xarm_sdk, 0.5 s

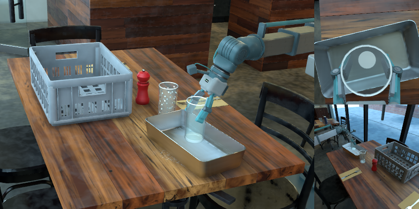R 906 255 133, 48 -2 -88, -3 -100 0, 62. Base. Camera 1562 1409 747, -38 -83 -41, -92 39 5
arm.set_servo_cartesian([905.7, 254.7, 133.3, 179.7, -28.7, -1.3])
arm.set_gripper_position(546)
base.move(0.0, 0.0, 0.0)

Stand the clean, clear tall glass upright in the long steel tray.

arm.set_servo_cartesian([905.1, 255.3, 92.0, 179.7, -28.6, -1.4])
arm.set_gripper_position(433)
base.move(0.0, 0.1, 0.0)
